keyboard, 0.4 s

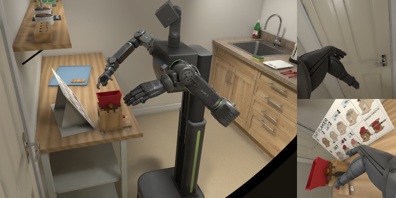R -263 732 1581, 30 17 -94, -85 49 -18, 81, tips 13 -11 103, 20 86 105, 5 89 105, -8 34 55, -18 33 50. L -38 473 879, -61 79 8, 63 42 65, 81, tips 13 10 103, 18 -89 104, 3 -90 105, -11 -90 102, -24 -88 86. Base. Camera 924, 1 47 88, 100 -2 0

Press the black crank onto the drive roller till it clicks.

esc
